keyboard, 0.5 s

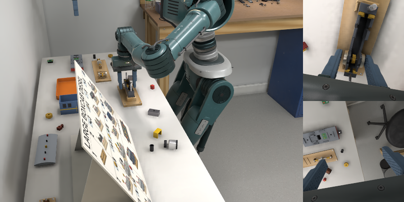R -367 405 1607, 0 100 0, -23 0 97, 110. L -95 600 1188, 1 100 0, -97 1 -23, 45. Base. Camera 1485, 0 49 87, 100 0 0

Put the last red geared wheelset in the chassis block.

L> a1 r32 w4 z4
